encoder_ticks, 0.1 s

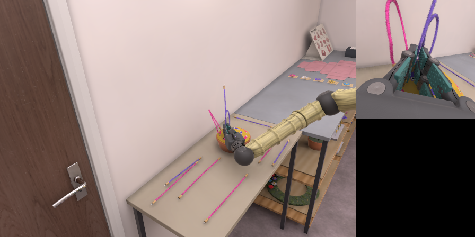R joints 56 30 91 90 -27 105 106, 860 -209 113, 74 -67 3, -67 -74 -1, 7. Torso joints 745. Base. Camera 281 865 847, 56 -68 -48, -79 -61 -8
2686,2389,3085,3067,1740,3248,3255,7,745,0,0,2048

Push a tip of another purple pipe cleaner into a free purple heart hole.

2679,2389,3091,3064,1759,3237,3258,4,744,0,0,2048
